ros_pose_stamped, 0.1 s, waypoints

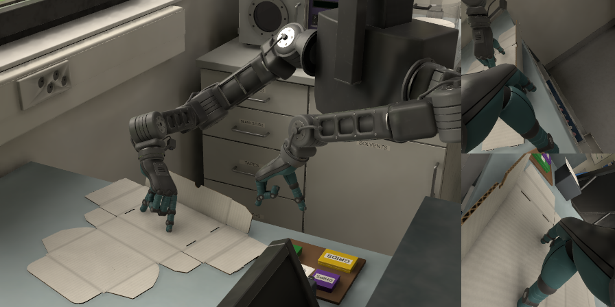R 575 -167 13, 34 0 -94, 2 100 0, 73, tips 15 -13 122, 15 105 124, 6 44 74, -10 40 66. L 365 40 69, -6 13 -99, -41 90 14, 70, tips 15 12 123, 16 -102 125, 6 -44 74, -10 -40 66. Base. Camera 1294 1048 859, -55 -71 -43, -79 62 -1
right_pose: {position: {x: 0.5754, y: -0.1672, z: 0.0127}, orientation: {x: 0.010, y: 0.985, z: 0.000, w: 0.173}}
right_gripper: {position: 0.0728}
right_thumb: {thumb_x: 0.0151, thumb_y: -0.0134, thumb_z: 0.1225}
right_index: {index_x: 0.0155, index_y: 0.1052, index_z: 0.1239}
right_middle: {middle_x: 0.0060, middle_y: 0.0437, middle_z: 0.0742}
right_ring: {ring_x: -0.0100, ring_y: 0.0402, ring_z: 0.0661}
left_pose: {position: {x: 0.3654, y: 0.0401, z: 0.0685}, orientation: {x: 0.213, y: -0.975, z: -0.070, w: 0.014}}
left_gripper: {position: 0.0700}
left_thumb: {thumb_x: 0.0150, thumb_y: 0.0124, thumb_z: 0.1229}
left_index: {index_x: 0.0155, index_y: -0.1015, index_z: 0.1251}
left_middle: {middle_x: 0.0061, middle_y: -0.0436, middle_z: 0.0744}
left_ring: {ring_x: -0.0100, ring_y: -0.0402, ring_z: 0.0661}
base: {forward: 0.0000, left: 0.0000, turn_left: 0.000}

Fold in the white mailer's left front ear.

right_pose: {position: {x: 0.5613, y: -0.1708, z: -0.0186}, orientation: {x: 0.002, y: 0.988, z: -0.030, w: 0.151}}
right_gripper: {position: 0.0587}
right_thumb: {thumb_x: 0.0217, thumb_y: -0.0024, thumb_z: 0.1254}
right_index: {index_x: 0.0265, index_y: 0.0730, index_z: 0.1292}
right_middle: {middle_x: 0.0061, middle_y: 0.0436, middle_z: 0.0741}
right_ring: {ring_x: -0.0101, ring_y: 0.0400, ring_z: 0.0665}
left_pose: {position: {x: 0.3653, y: 0.0399, z: 0.0666}, orientation: {x: 0.212, y: -0.975, z: -0.069, w: 0.015}}
left_gripper: {position: 0.0696}
left_thumb: {thumb_x: 0.0150, thumb_y: 0.0123, thumb_z: 0.1226}
left_index: {index_x: 0.0156, index_y: -0.1057, index_z: 0.1233}
left_middle: {middle_x: 0.0061, middle_y: -0.0435, middle_z: 0.0749}
left_ring: {ring_x: -0.0100, ring_y: -0.0399, ring_z: 0.0664}
base: {forward: -0.0001, left: -0.0001, turn_left: 0.000}
